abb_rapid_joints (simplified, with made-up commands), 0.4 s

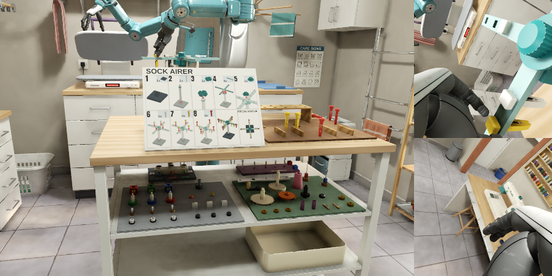R joints 21 68 26 97 70 -100 -3, 389 -551 1311, 0 0 -100, 100 0 0, 96, tips 15 -12 123, 21 106 124, 4 106 125. L joints 87 33 -89 74 124 -62 -99, 534 97 1189, 37 -23 -90, 51 86 0, 17, tips 15 -24 124, 16 -69 125, 6 -43 72. Torso joints 498. Base. Camera 1560 1115 1208, -78 -56 -27, -59 81 2
T_ROB_R: MoveAbsJ [21.3,68.0,26.1,96.9,69.8,-99.6,-3.1], v10, fine, tool0;
T_ROB_R: g_MoveTo 96.0;
T_ROB_R: Set_thumb [15.0,-12.0,123.1];
T_ROB_R: Set_index [21.2,105.6,124.2];
T_ROB_R: Set_middle [4.0,106.3,125.3];
T_ROB_L: MoveAbsJ [87.3,33.4,-88.5,73.7,124.3,-62.3,-99.3], v10, fine, tool0;
T_ROB_L: g_MoveTo 17.3;
T_ROB_L: Set_thumb [15.4,-24.0,124.3];
T_ROB_L: Set_index [15.8,-69.3,125.4];
T_ROB_L: Set_middle [6.4,-43.4,71.9];
Set_torso [497.9];
Set_base [0.0,0.0,0.0];

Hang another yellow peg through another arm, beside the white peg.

T_ROB_R: MoveAbsJ [21.2,68.0,26.2,96.9,69.8,-99.6,-3.1], v10, fine, tool0;
T_ROB_L: MoveAbsJ [88.9,34.4,-87.9,75.3,124.2,-63.2,-97.1], v20, fine, tool0;
T_ROB_L: g_MoveTo 17.6;
T_ROB_L: Set_thumb [15.6,-23.7,124.4];
T_ROB_L: Set_index [15.7,-68.8,125.4];
T_ROB_L: Set_middle [6.4,-43.4,74.1];
